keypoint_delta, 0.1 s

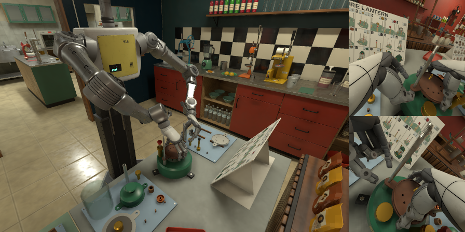R -1 599 699, -4 100 3, 75 5 -66, 104, tips 10 -3 135, 32 116 130, 3 121 127, -23 117 125. L 68 565 763, -52 64 -57, -74 0 67, 22, tips 14 -24 134, 17 -78 136, 7 -47 80, -11 -44 71. Base. Camera 700, 0 48 88, 100 0 0

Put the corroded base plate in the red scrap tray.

R499500499512500492490498509t502513502i499496501m499495501r500495502 L488512487497501502505501497t500501500i500499500m500499501r500500500 B500500500
